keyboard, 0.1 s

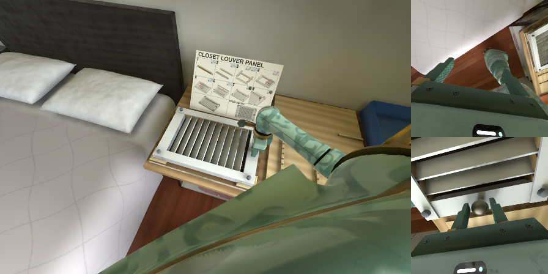R 215 661 380, 1 100 0, 27 0 96, 45. L -537 147 59, 0 100 0, 88 0 47, 110. Base. Head -28 56. Camera 1516, 0 83 56, 100 0 0

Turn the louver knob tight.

R> r1 q12
